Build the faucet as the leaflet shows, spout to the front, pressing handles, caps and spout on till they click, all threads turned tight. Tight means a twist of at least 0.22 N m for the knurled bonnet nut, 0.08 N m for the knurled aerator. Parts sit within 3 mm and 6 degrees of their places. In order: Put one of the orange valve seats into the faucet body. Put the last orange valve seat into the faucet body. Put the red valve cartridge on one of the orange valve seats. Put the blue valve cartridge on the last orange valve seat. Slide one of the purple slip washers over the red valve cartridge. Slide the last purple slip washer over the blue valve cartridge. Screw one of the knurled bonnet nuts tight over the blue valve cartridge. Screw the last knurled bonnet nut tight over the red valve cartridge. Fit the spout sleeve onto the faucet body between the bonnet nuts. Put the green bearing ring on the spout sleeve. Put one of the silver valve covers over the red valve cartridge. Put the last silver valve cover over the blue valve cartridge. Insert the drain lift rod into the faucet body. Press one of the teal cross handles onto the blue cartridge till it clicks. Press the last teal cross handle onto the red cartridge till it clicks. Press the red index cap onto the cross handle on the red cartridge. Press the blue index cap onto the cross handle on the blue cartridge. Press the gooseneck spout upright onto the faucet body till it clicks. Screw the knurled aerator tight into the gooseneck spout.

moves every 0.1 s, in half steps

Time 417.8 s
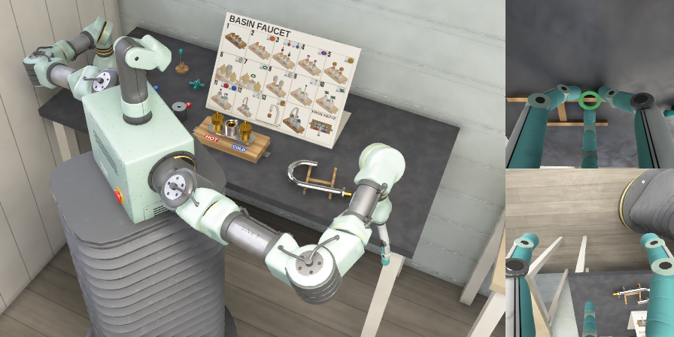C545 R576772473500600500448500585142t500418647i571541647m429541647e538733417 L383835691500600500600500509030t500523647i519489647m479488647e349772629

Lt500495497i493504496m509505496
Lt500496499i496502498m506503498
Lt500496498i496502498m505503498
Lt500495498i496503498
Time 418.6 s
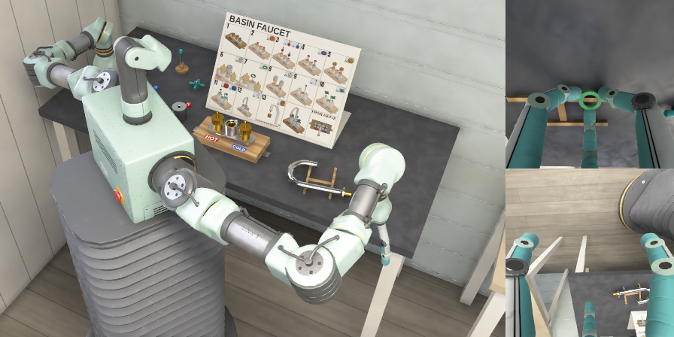C545 R576772473500600500448500585142t500418647i571541647m429541647e538733417 L383835691500600500600500509028t500522646i519490646m481489646e349772629

hold
Lt500495498i494504497m506504497
L500496497
L501496496
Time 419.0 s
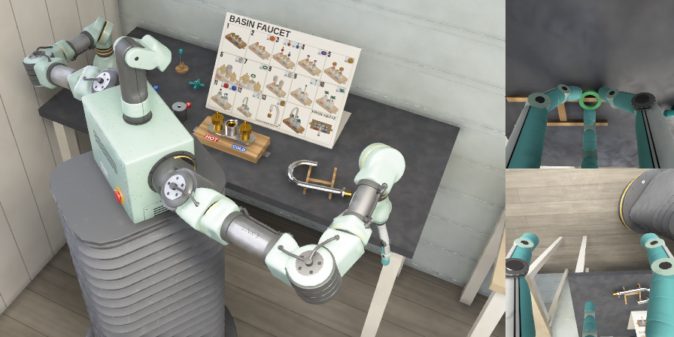C545 R576772473500600500448500585142t500418647i571541647m429541647e538733417 L383835691500600500600500509028t500522646i519490645m481489646e349772629

Lt500494498m506505497
Li493504498
Lm507505497
Li493504497
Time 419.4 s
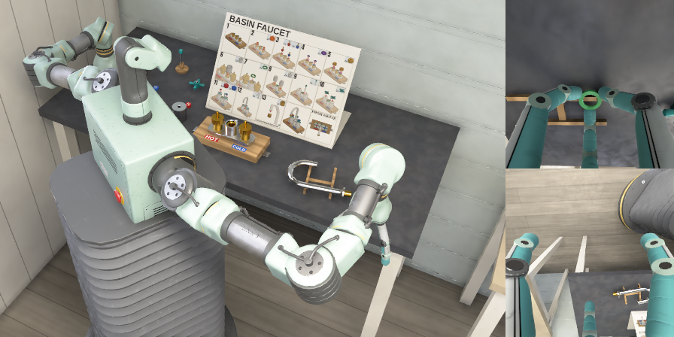C545 R576772473500600500448500585142t500418647i571541647m429541647e538733417 L384835691500600500600500509027t500522646i519490646m481489646e349772629

hold
L498482499
L498454499t500493497
L518438486
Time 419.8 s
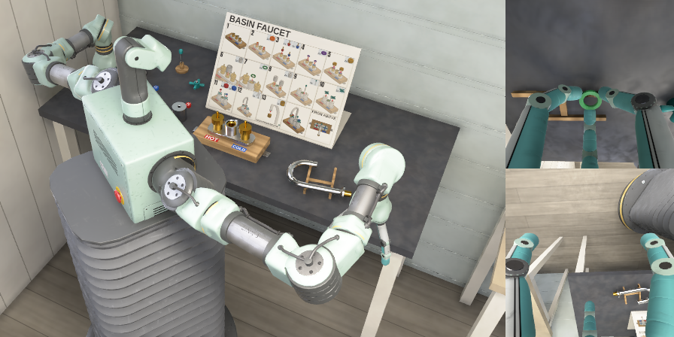C545 R576772473500600500448500585142t500418647i571541647m429541647e538733417 L383831691500600500600500509027t500522646i518490646m481489646e349770629

L557442463e499486504
L594456441
L618464430
L625466425
